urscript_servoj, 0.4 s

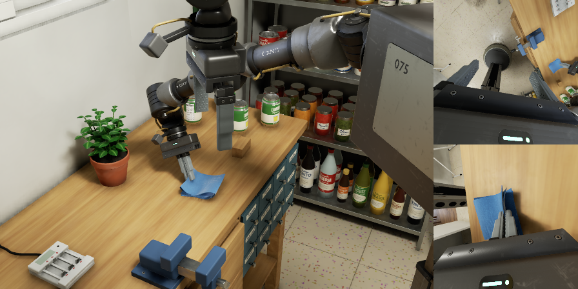R joints 60 50 -126 24 -59 71 20, 374 -595 911, -14 56 -82, 76 -47 -45, 3. L joints 151 -13 -131 90 -26 58 -154, 453 -56 1392, 0 0 -100, 0 -100 0, 110. Torso joints 932. Camera 619 530 1723, -24 -82 -52, -96 29 -1
servoj([1.0401, 0.8644, -2.1982, 0.4266, -1.0219, 1.2369, 0.3449]) # right
rq_move(249) # right
servoj([2.6309, -0.2337, -2.2912, 1.5657, -0.4621, 1.0189, -2.6929]) # left
rq_move(0) # left
set_torso([0.932])

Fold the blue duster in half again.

servoj([1.0455, 0.8642, -2.2097, 0.4283, -1.0196, 1.2431, 0.3510]) # right
rq_move(216) # right
